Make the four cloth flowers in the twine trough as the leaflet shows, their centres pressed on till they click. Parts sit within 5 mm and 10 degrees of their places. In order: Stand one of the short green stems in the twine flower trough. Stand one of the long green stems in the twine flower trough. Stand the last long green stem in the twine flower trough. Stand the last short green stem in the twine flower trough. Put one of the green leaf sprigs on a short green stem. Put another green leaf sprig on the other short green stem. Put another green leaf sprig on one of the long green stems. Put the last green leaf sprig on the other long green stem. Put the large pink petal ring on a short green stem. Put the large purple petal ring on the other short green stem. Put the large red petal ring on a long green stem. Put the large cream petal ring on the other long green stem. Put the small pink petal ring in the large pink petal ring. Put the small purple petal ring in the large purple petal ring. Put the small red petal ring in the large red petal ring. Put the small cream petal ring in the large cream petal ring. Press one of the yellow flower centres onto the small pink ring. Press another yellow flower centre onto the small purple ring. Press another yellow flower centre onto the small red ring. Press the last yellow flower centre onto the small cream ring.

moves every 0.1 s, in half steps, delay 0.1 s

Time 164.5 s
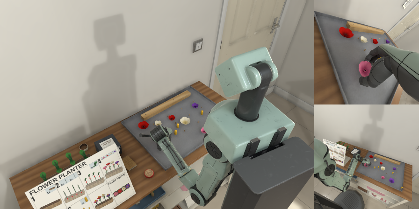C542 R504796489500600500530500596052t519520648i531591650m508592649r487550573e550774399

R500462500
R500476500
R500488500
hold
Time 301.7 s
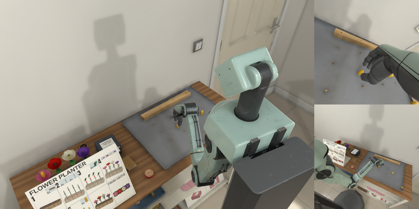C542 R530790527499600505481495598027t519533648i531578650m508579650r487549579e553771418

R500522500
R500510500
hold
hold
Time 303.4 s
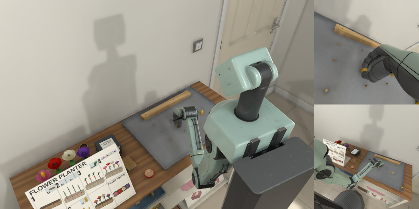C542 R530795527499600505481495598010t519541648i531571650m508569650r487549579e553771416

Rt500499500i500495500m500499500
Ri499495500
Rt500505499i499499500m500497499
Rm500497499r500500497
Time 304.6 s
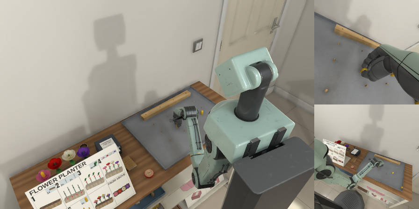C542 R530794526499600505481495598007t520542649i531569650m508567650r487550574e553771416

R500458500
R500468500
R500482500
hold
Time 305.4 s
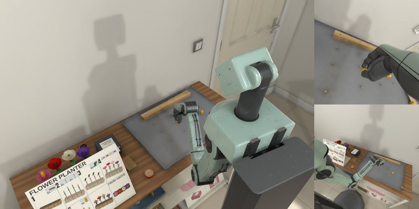C542 R530785526499600505481495598007t520542649i531569650m508567650r487550573e553770420

R483494493
R466486484
R446476470
R428462456498498499500
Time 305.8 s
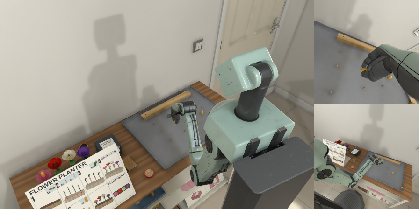C542 R525783524499600505481495598007t520542649i531569650m508567650r487550573e552770419

R414450444498496499500
R406444438500496500500
R401446435500494500500
R396454436498494499500
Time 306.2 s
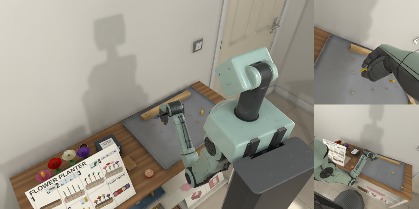C542 R503771510499600506477494597007t520542649i531569650m508567650r487550573e544770418

R391460441498494499500
R388466441498494499500
R386470442497492501500
R386474442497492501500
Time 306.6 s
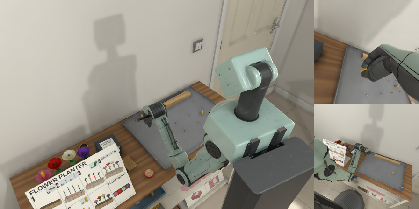C542 R479763497500600505473495596007t520542649i531569650m508567650r487550573e532767419

R387478440498492499500
R386482438498492499500
R386482438500494500500
R388486434499494502500
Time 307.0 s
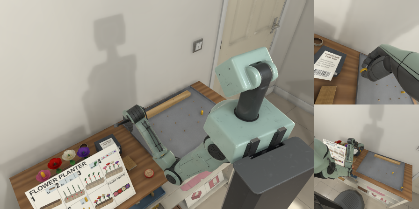C542 R453759483501600505468496595007t520542649i531569650m508567650r487550573e518762418

R392488430499492502500
R393490428500492500500
R392488430500494500500
R391484433499496502500
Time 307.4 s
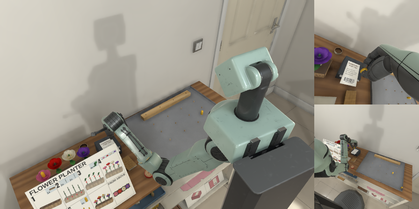C542 R433757469501600505464496593007t520542649i531569650m508567650r487550573e508758414

R389482437499496502500
R398484444500496500500
R414484453499496502500
R435488465
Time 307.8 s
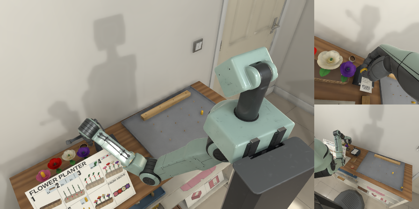C542 R407753455502600505461496592007t520542649i531569650m508567650r487550573e490747408

R457492479499498502500
R478494490
hold
hold
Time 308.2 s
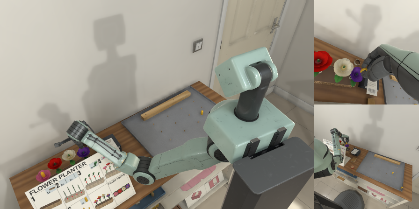C542 R401752452502600504461497592007t520542649i531569650m508567650r487550573e486743407

R502500501
hold
R500506500
R500516500
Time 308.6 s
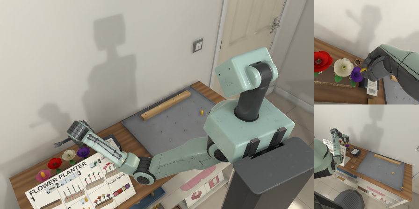C542 R401752452501600504460496592007t520542649i531569650m508567650r487550573e486744407

R501524498498500499500
R499526497
R500524500
R502518501
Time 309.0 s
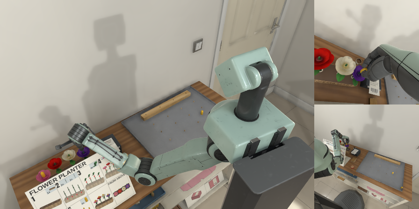C542 R401757451501600503460497592007t520542649i531569650m508567650r487550573e487745407

R501512503
R502510505
R502510505
R501508503
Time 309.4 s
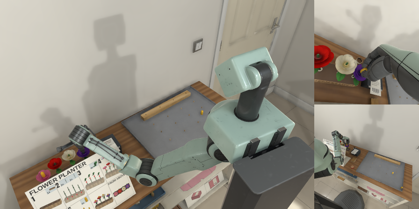C542 R401760452501600503460497592007t520542649i531569650m508567650r487550573e489746407

R502506501
R502504501
hold
R500500500
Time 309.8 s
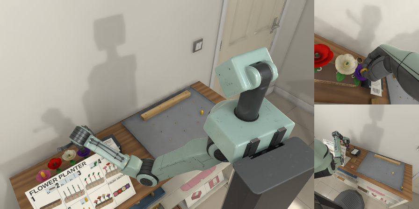C542 R401761453501600504460497592007t520542649i531569650m508567650r487550573e489747407

hold
R498502499t499511497i499496499m500494498
R498508499t500519493i498492497m499491495r500500499
R498512499t501526490i498489496m499487494r500501498
R499518497m499487493r500501497
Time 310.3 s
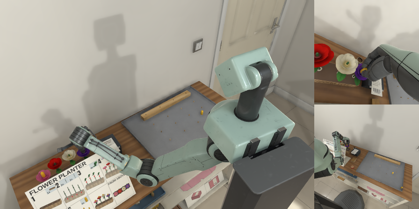C542 R401762452501600504460497592005t519544648i531568650m508566650r487550572e489747407

R501522498i498488496r500501497
R500528500r500501497
R500530500
Rt503524490
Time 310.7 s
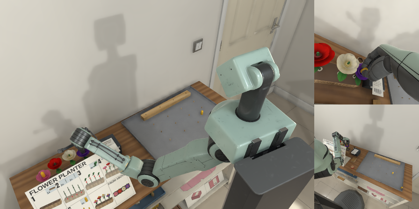C542 R401763452500600504460496592003t519544648i532567650m508566649r487551568e490747406

R502524501
R502518501
R500510500
R500500500
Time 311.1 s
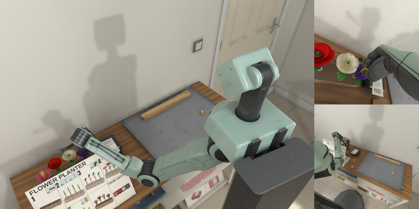C542 R401763452500600504460496592003t520545648i532568650m508566649r487551568e490748406

R500494500
R500488500
R500482500t501517494i497491496m499491496r500501499
R502482501t500516495
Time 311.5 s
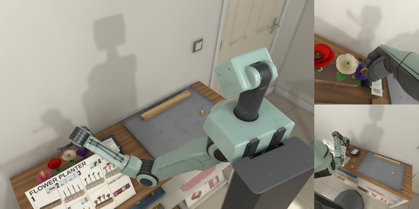C542 R401761452501600504460497592003t520545648i532568650m508566649r487551568e489747407

R502488501
Ri498491497
hold
hold
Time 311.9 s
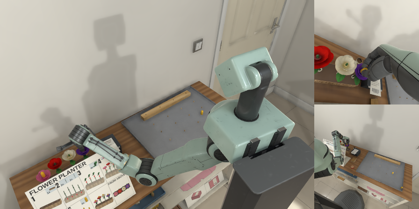C542 R401759452501600503460497592004t520544648i531569650m507566650r487552567e488746407

hold
R500504500496492500500
R499508497493486501500t499512496i499493498m500494498
R501510498493486501500t499509497i499495498m501495498
